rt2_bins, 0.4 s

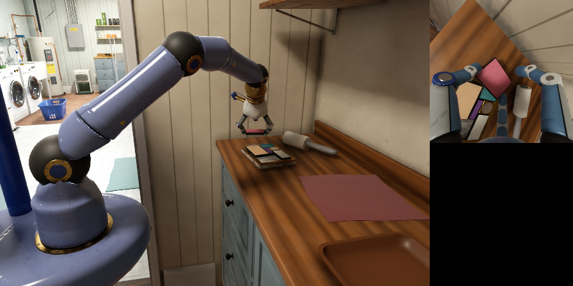R 703 246 91, 34 48 -81, 94 -17 29, 70, tips 0 -47 147, 31 18 145, -38 26 147. Base. Camera 102 -636 409, 41 84 -34, 90 -44 -2

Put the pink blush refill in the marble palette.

0 107 53 130 122 134 187 156 128 128 128 128 128 128 128 127 128 128 128 128
